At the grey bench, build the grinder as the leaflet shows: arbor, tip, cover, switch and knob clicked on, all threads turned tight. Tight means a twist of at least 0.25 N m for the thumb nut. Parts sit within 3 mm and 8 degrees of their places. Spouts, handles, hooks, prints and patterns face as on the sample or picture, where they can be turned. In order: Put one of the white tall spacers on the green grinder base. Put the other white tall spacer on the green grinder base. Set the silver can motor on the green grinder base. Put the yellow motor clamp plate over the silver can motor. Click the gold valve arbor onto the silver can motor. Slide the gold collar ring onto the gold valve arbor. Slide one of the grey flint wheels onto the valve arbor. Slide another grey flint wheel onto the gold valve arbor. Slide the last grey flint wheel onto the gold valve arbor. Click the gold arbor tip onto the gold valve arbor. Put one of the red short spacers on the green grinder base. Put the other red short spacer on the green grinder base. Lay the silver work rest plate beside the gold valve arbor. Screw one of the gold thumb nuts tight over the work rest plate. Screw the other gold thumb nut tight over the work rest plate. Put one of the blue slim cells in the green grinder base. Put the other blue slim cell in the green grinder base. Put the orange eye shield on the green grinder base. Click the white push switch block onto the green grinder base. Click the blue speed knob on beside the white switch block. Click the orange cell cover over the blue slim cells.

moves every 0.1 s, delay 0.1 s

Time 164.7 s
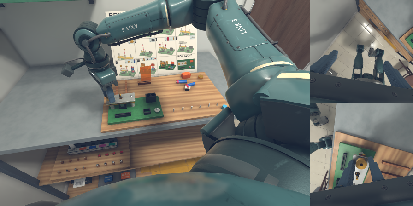C546 R458591341500600501429499571033e532519342 L410529264501600501576499565110e395488191 E460546

R500500500500445500500
R500500500500445500500e501501500
R500500500500445500500
R500500500500445500500
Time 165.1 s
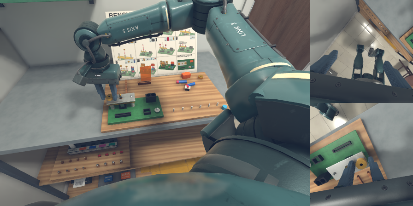C546 R458590341500600501400500496033e532521343 L410529264501600500576499565110e395488191 E460546

R500500500500445500500
R500500500500444500500
R500500500500444500500
R500500500499445500500e502503501
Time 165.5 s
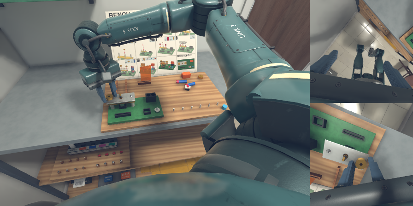C546 R458590341500600501436501424033e532524343 L410529264501600501576499565110e395488191 E460546

R500500500499446500500
R500500500500445500500
R500500500500444500500
R500500500500445500500e500501500
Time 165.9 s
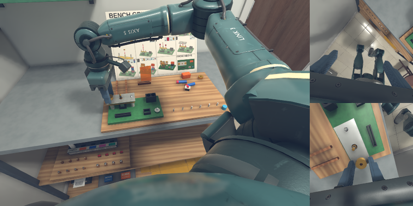C546 R458591341500600501512501401033e533526344 L410529264501600501576499565110e395488191 E460546

R500501500500445500500
R500500500500445500500
R500500500500445500500
R500500500500445500500
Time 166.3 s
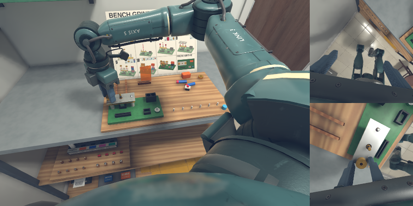C546 R458590341500600501581501441033e533527344 L410529264501600501576499565110e395488191 E460546

R500500500500445500500e499500500
R500500500500445500500
R499500500500445500500
R500500500500444499500
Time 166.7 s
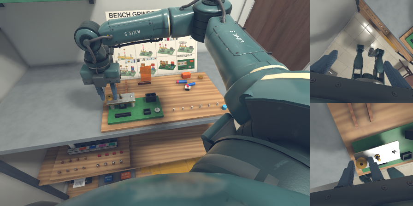C546 R458590341500600501598500519033e533528344 L410529264501600501576499565110e395488191 E460546

R500500501500445499500
R500500500500449500500
R500500500500467500500e500499500
hold
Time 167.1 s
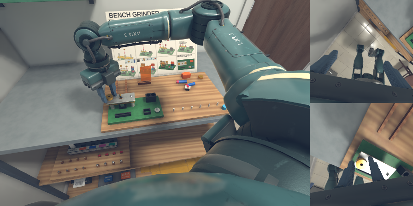C546 R458590341500600501555499584033e533530345 L410529264501600501576499565110e395488191 E460546

hold
R500500500500500500467
R500500500
hold
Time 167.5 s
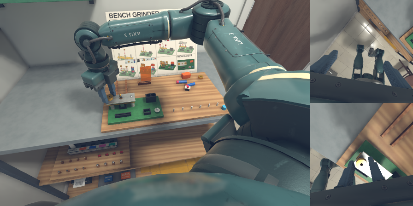C546 R458591341500600501545499589032e533529344 L410529264501600500576499565110e395488191 E460546

hold
R500500500500502500500
R500500500500508500500
R500501500500518500500
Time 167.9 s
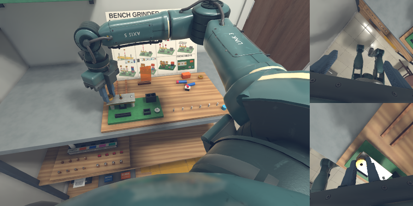C546 R458591341500600501546499589023e533529344 L410529264501600500576499565110e395488191 E460546

R500501500500534500500
R500501500500547500500
R500501499500553500500e499495499
R500501499500555501500
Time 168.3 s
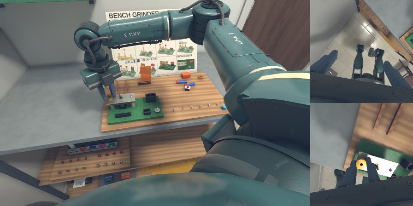C546 R458591341500600501581499559023e533529344 L410529264501600501576499565110e395488191 E460546

R500501499500555501500
R500501499500555501500
R499501499500555501500
R499501499500555500500
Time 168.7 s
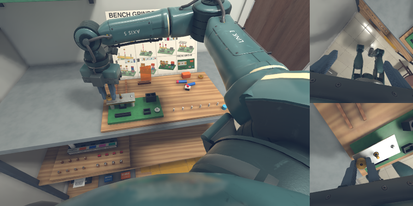C546 R458590341500600501598500480023e533527344 L410529264501600500576499565110e395488191 E460546

R499501499501555500500e499494499
R499501499501555500500
R499501499501555500500
R499501500501555500500
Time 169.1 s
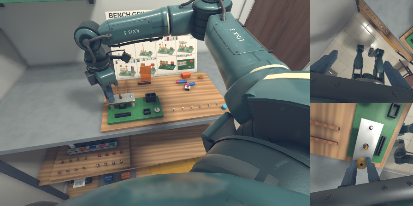C546 R458590341500600500552500415023e533526344 L410529264501600501576499565110e395488191 E460546

R499501500501555500500
R499501500501555500500e498495499
R499501500501555500500
R499501500501555500500
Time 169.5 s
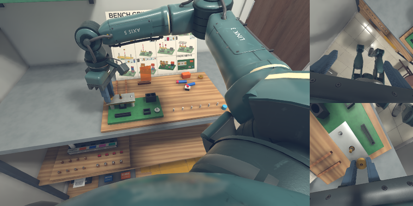C546 R458591341500600500473500404023e533525344 L410529264501600501576499565110e395488191 E460546

R499501500501555499500e497493498
R499501500501555499500
R499501500501556499500
R499501500500556499500
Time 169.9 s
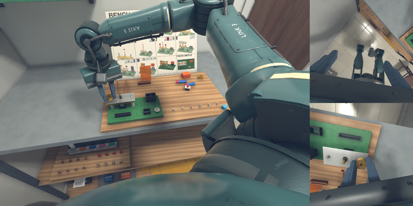C546 R458590341499600500411500454023e533522343 L410529264501600501576499565110e395488191 E460546

R500501500500555499500
R500501500500555499500e497493498
R500501500500556499500
R500501500500556499500
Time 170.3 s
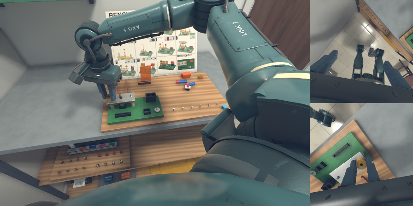C546 R458590341499600501406499534023e533520343 L410528264501600501576499565110e395488191 E460546

R500501500500555499500
R500501500500551499500
R500501500499533499500
hold
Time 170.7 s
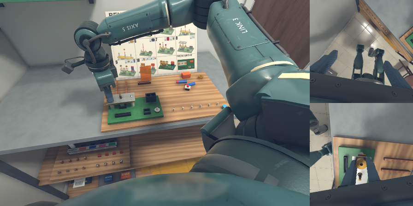C546 R458590341500600501459499591023e532518342 L410528264501600501576499565110e395488191 E460546

hold
hold
R500501500499500500511
hold
